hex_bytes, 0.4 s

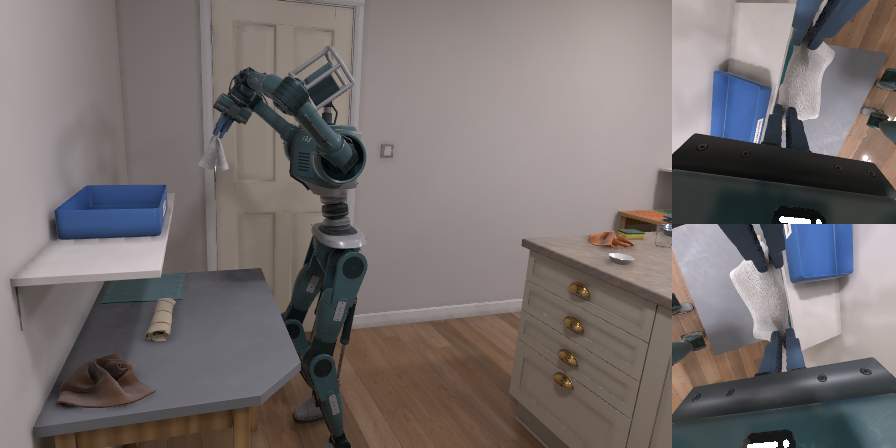R -416 92 1664, -40 84 -35, -82 -51 -28, 8. L -389 90 1574, -52 85 2, 82 50 28, 7. Base. Camera 1426, 1 24 97, 100 -4 0

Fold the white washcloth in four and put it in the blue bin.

800800800800800800F307FA7FF7FD800800800F348A5AA37FA
